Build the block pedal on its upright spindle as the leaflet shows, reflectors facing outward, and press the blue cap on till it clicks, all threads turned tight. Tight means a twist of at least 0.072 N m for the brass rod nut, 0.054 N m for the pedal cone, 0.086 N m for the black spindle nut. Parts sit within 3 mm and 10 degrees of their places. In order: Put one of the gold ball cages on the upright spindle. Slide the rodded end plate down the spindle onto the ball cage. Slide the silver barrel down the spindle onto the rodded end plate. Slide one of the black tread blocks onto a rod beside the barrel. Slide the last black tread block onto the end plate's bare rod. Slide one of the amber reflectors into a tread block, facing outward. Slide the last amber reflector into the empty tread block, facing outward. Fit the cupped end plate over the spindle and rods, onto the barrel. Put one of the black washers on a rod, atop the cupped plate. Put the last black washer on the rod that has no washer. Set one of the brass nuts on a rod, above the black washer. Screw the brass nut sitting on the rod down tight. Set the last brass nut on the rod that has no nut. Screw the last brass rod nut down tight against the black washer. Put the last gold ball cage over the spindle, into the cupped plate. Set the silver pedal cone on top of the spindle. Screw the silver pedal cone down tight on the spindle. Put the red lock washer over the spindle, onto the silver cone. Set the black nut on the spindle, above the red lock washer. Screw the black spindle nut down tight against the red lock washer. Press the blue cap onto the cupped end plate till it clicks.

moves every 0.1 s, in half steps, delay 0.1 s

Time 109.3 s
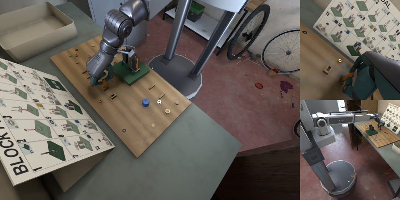C559 R461618336500600500429500429000t518535604i519560604m506533578r492530571l483531562e494562376

R500482500
R500474500m500500497r500499496
R502468506500498498500
R505462514
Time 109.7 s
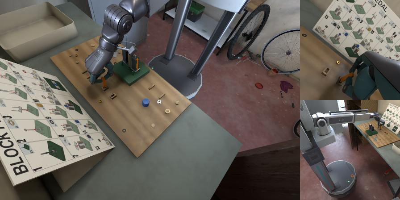C559 R461613336501600500430500429000t518535604i519560604m506532574r492528568l484531559e494558377

R510460525m500500498r500500497
R516462535
R521460543
R525458550500500500500
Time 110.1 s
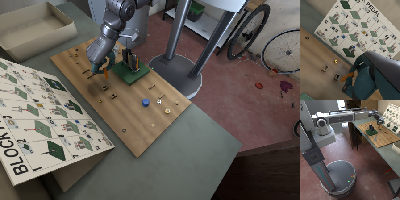C559 R465605343501600500430500429000t518535604i519560604m506532573r492528567l483531559e497551384

R526454556
R530448560
R532446564
R534444568500498500500
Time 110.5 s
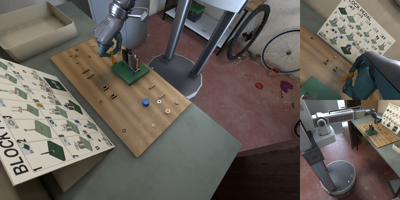C559 R471594356500600499430500429000t518535604i519560604m506532573r492528567l483531559e505541397

R532448566
R528456558
R521474543
R514492531502500498500
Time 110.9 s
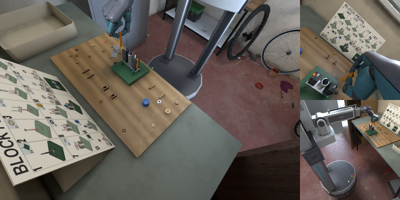C559 R478585368500600499431499428000t518535604i519560604m506532573r492528567l483531559e512534409

R507502518
R501504508
hold
hold
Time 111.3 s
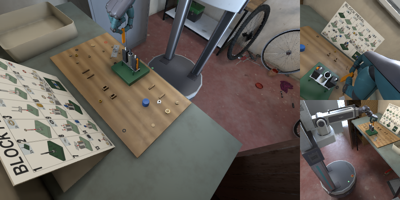C559 R479585371501600500431500428000t518535604i519560604m506532573r492528567l483531559e513534411

hold
R500502498
R500506498500502500500
R502510496500504500500
R502512496500504500500
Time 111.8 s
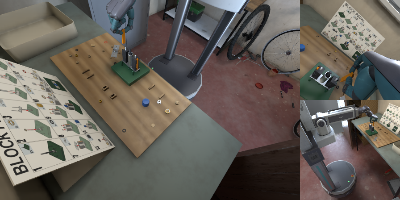C559 R479586371501600500430500429000t518535604i519560604m506532573r492528567l483531559e513535411

R502512496500504500500
R500512498500504500500
R498512500500504500500
R498512500500504500500
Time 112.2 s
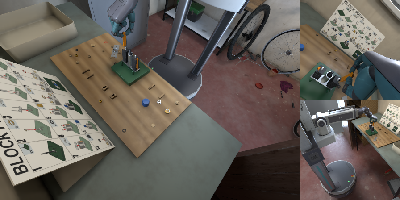C559 R480589370500600500428500431000t518535604i519560604m506532573r492528567l483531559e514537410

R498512498500504500500
R498512498
R498510500
R500510500
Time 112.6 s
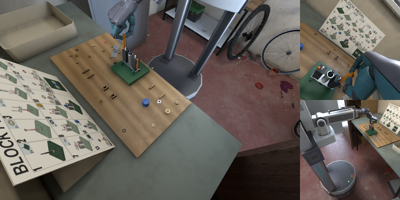C559 R479591370500600500426500432000t518535604i519560604m506532573r492528567l483531559e514539410

R500508500
hold
R498502500
hold
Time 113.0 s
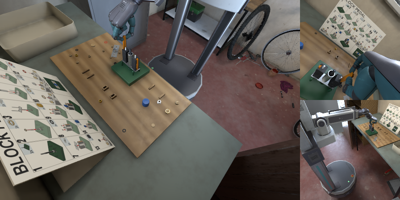C559 R480592370500600500426500432000t518535604i519560604m506532573r492528567l483531559e514540410

hold
hold
R498514498
R498526498
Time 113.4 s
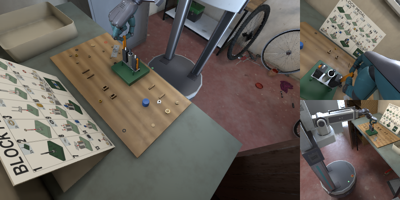C559 R480593370500600500426500432000t518535604i519560604m506532573r492528567l483531559e514540410

R498534498
R498534500
R498532500
R498526498
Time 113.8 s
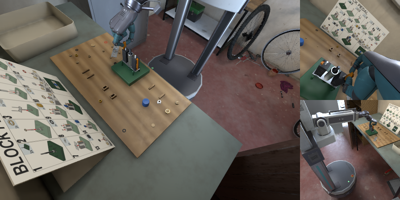C559 R479600370500600500426500432000t518535604i519560604m506532573r492528567l483531559e514546409

R498520498
R500514500
R498508500
hold
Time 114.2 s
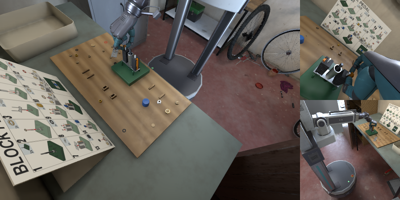C559 R479603370500600499426500432000t518535604i519560604m506532573r492528567l483531559e514548409

hold
Rt501502499r500501498
R500502498t501501499i500496498
Rt500501500i500499500r500500499l500500501
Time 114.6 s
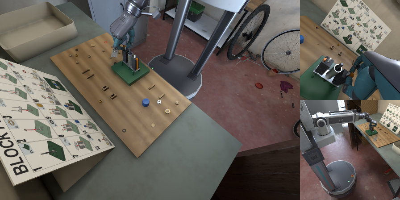C559 R479603370500600499426500432000t518535604i519560604m506532573r492529567l484531559e514548409

R500500500t499500500i500501500r500499500l499500500
Rt499499500l501500500
Rt500498500i500501500l501500500
Ri500501500l501500500
Rt501497500i500503501
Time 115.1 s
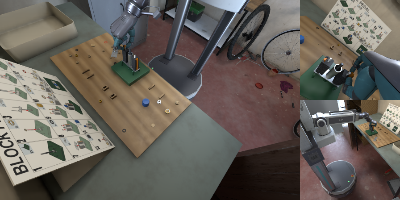C559 R480603370500600499426500432000t518533604i519561604m506532573r492528567l484531558e514548409

Rt500497500
Rt500499500i500503501
Rm500500501r500501500l500500501
R498500498i499501500m500501506r500500503l499501504
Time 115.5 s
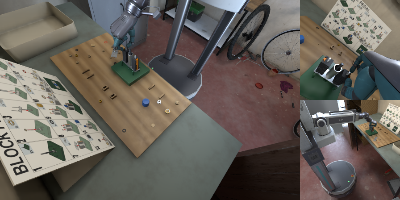C559 R480603370500600500426500432001t518531604i519564605m506532573r492528567l483531558e514548409

R498496500t500497500i499503500m500502509r500500504l499500505
R496484502500502500500t499493501i498506500m500503509r499500503l500499506
R493484510500506500500m500503508r499501503l500501507
R485498521500510500500t499496500m500501503r500501503l500502505
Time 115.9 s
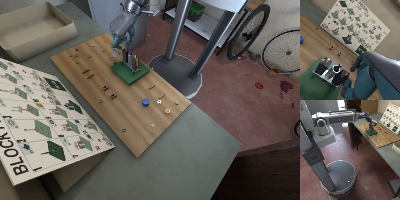C559 R479600371500600500425500434011t517526605i518569605m506535583r492529572l482530564e514546410

R478518535500516500500t500499499m500501503r500501503l500502504
R471532546500522500500m500501502r500501503
R471540550502528500500l500501502
R469544552502532500500m500501502r500501502
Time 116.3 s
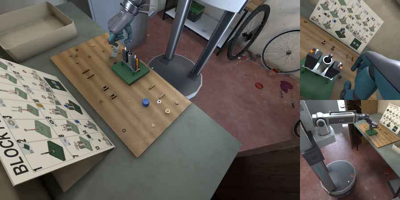C559 R474606380500600500416500446013t517525604i517570605m507536586r492530576l482532568e513551415

R467546552502534500500l500500502
R466546554502536500500
R469546550502532500500
R473546544502528500500r499501500l500500501
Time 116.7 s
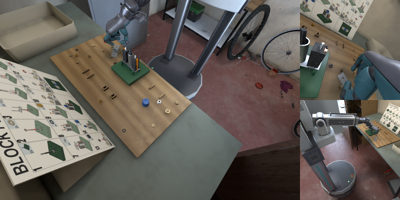C559 R467616391501600500405500468013t517525604i517571605m507536587r492531578l482532570e510558419

R480540533502520500500
R487532519500514500500
R493524510500508500500
R498512504
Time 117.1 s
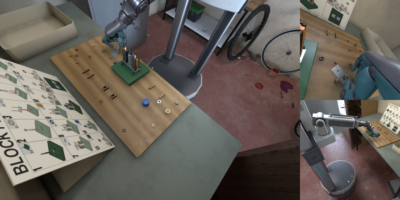C559 R464623396501600499402501479013t517525604i517571605m507536587r491532578l481532570e508564420

hold
hold
hold
R498510498
R498518498502500502500
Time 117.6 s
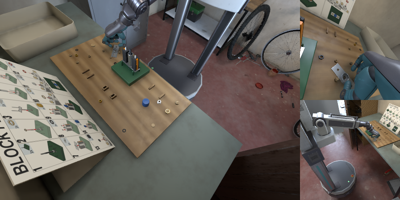C559 R464624396501600500402501479013t517525604i517571605m507536587r491532578l481532570e508565420

R498522498
R498520498
R498516500
R498512500
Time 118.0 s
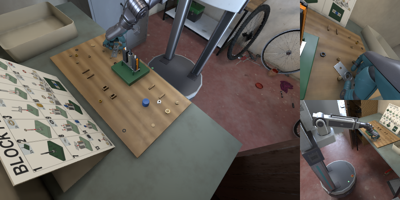C559 R464628396500600501402500479013t517525604i517571605m507536587r491532578l481532570e508569420

hold
hold
Rt500502500i500499500
Rt500505500i500495500
hold
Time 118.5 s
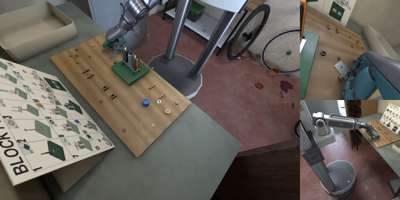C559 R464629396500600501402500479011t517527604i517569605m507536587r491532578l481532570e508569420

Ri500495500
Rt500502500i501495499
Rt500498500i500499500
Rt500500499i500497499m500499499r500499499l501500500
Rt500502498i500497498m500498496r501499496l501499497
Rt500502499l502499496
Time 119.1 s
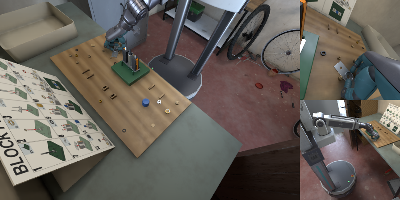C559 R464629396500600501402500479007t517528604i518565605m507536586r491531578l482532570e508569420

Rt501504499i501495498m500498496r500499496
Rm500498496r500499496l502500496
Rt501504498i501496499m500498496r500499496
Rt500505498i501495499m500499496r500499496l501500497
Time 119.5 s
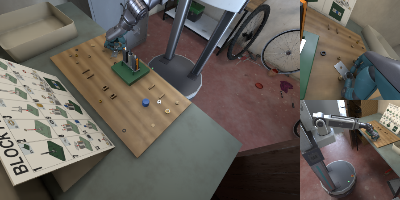C559 R464628396499600501402500479003t518530604i518563604m507533581r492530573l483531565e508569420

Rt500506497i501494498m500499496r500499496l501500497
R500496498i501493497m500499496r500499496l501500496
R500488498t500506497m500499496r500499496
R500478496500498500500m500499496r500499496l500500497
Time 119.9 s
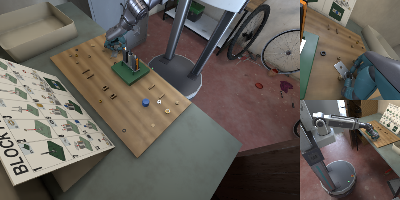C559 R464628396500600501402500479002t518531604i518563605m507532576r492529569l483531560e509568420

R500470496500494500500r500500496l500500498
R503462492500488500500m500500497r500500496l500500498
R505456488500486498500
R509448483500482500500
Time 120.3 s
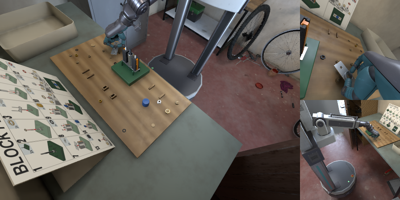C559 R465621395499600501404500473001t518531605i518563605m507532573r492529565l483531557e509562420

R509440479500476500500m500501498r500500498
R506432472500470500500
R504428468500466500500
R508428462500464500500
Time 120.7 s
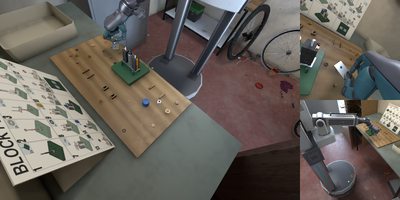C559 R467607390499600501410500456002t518531605i518563605m507532570r492528564l483531557e509550420

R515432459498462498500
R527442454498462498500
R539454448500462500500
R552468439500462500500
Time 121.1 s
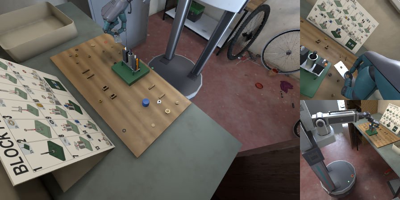C559 R472594381499600501426500433002t518531605i518563605m507533570r492528564l483531557e509540417

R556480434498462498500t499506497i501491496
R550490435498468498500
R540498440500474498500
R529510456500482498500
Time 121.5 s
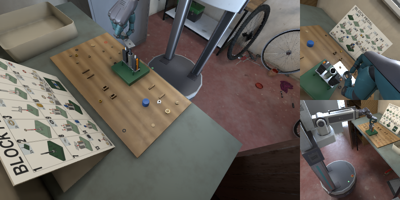C559 R483590368499600501445500417001t517531605i518563605m507533570r492528564l483531557e513538409

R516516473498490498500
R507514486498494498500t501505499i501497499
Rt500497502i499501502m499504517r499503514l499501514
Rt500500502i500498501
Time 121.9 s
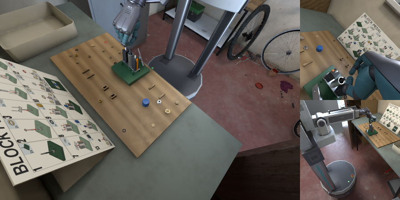C559 R486592363500600501451501413000t518538602i520554601m507533570r492528564l483531557e513540407

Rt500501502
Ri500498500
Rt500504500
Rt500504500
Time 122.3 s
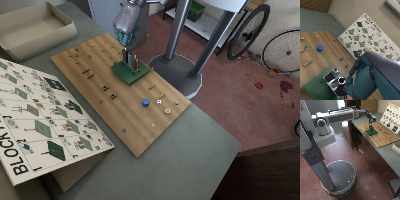C559 R486592363500600501451500413000t518539604i520553602m506536587r491531578l482532570e513540407

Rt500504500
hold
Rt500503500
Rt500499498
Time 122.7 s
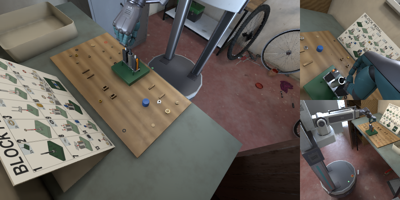C559 R486592363500600500451500413000t517541605i520554603m506536587r491531578l482532570e513540407

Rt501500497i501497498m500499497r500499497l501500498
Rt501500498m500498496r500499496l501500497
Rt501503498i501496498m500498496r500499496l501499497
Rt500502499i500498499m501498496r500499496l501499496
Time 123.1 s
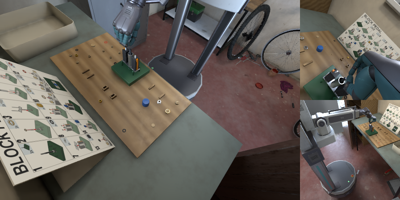C559 R486592363500600500451500413000t518540603i520552602m506535584r492531576l482532568e513540407

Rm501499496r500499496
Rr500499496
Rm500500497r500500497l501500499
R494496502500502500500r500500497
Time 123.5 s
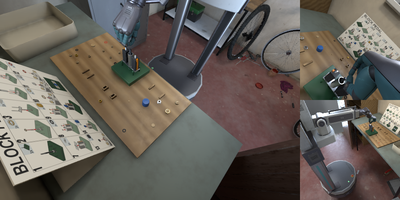C559 R486592363500600500451500413000t518540603i520552602m507534579r492530572l483531564e513540407

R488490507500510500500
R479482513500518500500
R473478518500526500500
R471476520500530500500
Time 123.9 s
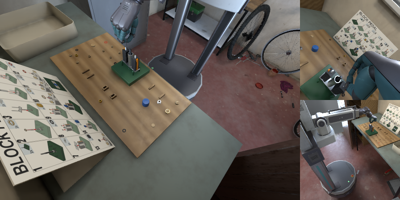C559 R482589366500600500441500419000t518540603i520552602m507534578r492530571l483531563e513537408

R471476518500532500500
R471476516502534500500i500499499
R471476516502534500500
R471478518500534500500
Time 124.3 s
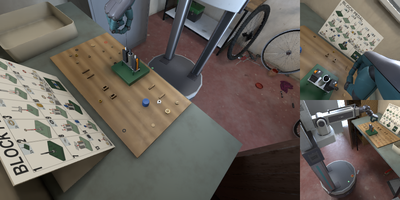C559 R477584369501600500423501436000t518540603i520552602m507534578r492530571l483531563e512533408

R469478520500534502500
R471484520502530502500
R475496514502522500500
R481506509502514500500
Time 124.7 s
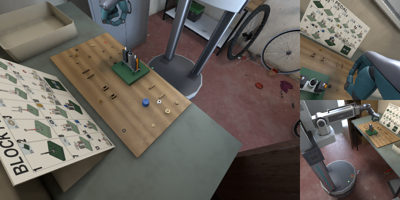C559 R471580374500600500411501454000t518540603i520552602m507534578r492530571l483531563e511530407

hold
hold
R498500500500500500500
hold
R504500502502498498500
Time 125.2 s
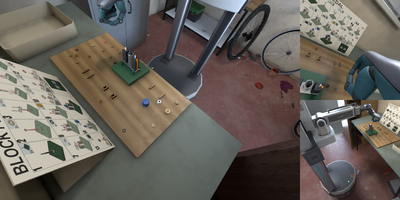C559 R470581374500600501410501456000t518540603i520552602m507534578r492530571l483531563e510531407

R518500505504494496500
R533500510509488491500
R545500515515482487500
R557500518521474481500
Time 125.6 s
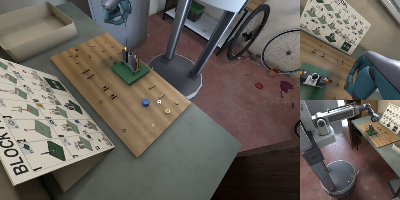C559 R476581377505600507414508450000t518540603i520552602m507534578r492530571l483531563e513529408

R569500520529468478500
R579500523538462474500
R585502524544458475500
R589502524548456477500
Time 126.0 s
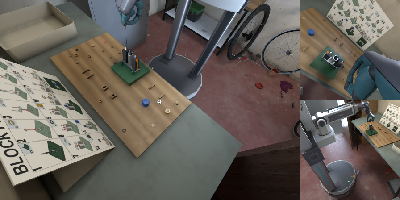C559 R493581383515593534433535435000t518540603i520552602m507534578r492530571l483531563e517525405

R591502524549458481500
R589504524547464487500t500501499
R577508521539472492500
R559512518530480494500
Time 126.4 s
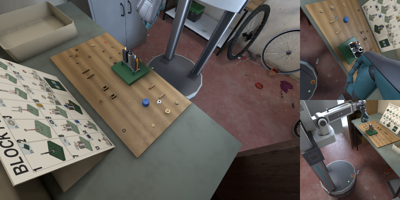C559 R511581389510576565454561436000t518540603i520552602m507534578r492530571l483531563e529526397

R537518510520488495500
R520518505512492497500
R508510503
Rt500502499
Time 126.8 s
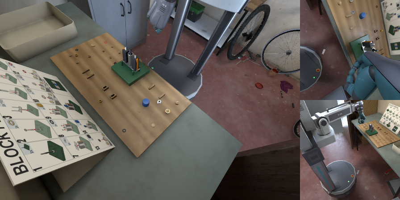C559 R517584391506568573460568439000t518540603i520552602m507534578r492530571l483531563e533530394

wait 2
B498499500
B493495500
B486488500
R498500504 B478481500
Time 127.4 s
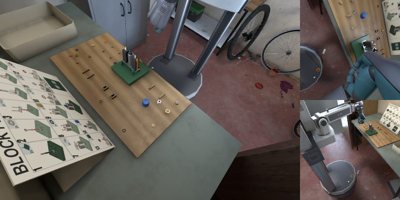C559 R517584393506568573460569439000t517540603i520552602m507534578r492530571l483531563e533530398

B470475500
B463470500
B458466499
B454462499
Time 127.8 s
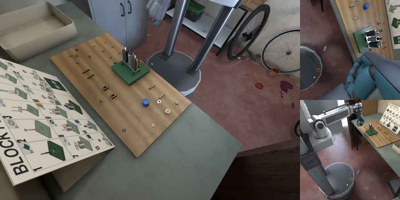C559 R515584410506568573460569439000t517540603i520552602m507534578r492530571l483531563e531530417

B452460500
B450459500
B450459500
B451461500
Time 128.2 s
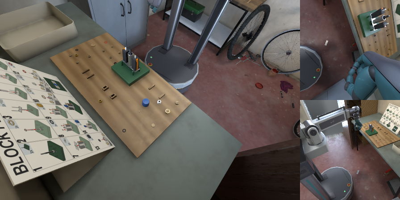C559 R512584437507568573460568439000t517540603i520552602m507534578r492530571l483531563e529530444

B455464500
R498500498 B460467499
B466471499
B473478500
